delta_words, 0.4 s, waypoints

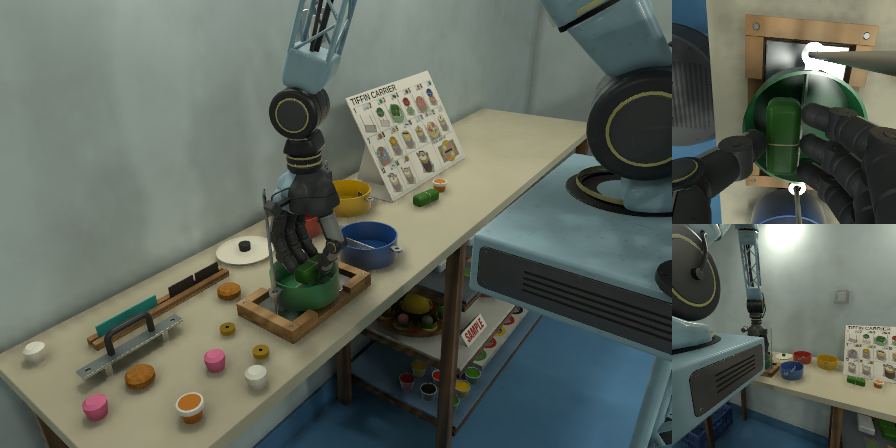R -65 490 844, 0 100 0, -79 0 61, 29, tips 0 -28 176, 30 24 179, 0 25 178, -30 25 178. Base. Camera 592, -2 45 89, 100 4 0

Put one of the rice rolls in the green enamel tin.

R left 1 down 16 away 2 cw 1 close 15t500504499i500497499m500499500r500498499 B500500500
